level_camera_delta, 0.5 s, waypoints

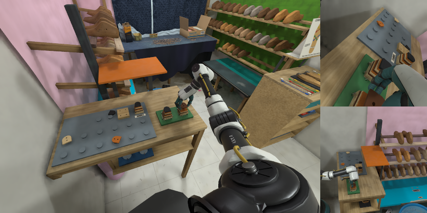R 147 544 571, 0 100 3, -95 1 -32, 41, tips 14 18 124, 24 75 125, 6 75 125, -10 43 56, -22 42 51. Base. Head -31 44. Camera 624, 0 69 72, 100 0 0

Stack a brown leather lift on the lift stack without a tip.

R500510500500500500485t502511498i499496500m500494499r500500500l501499501 B500500500
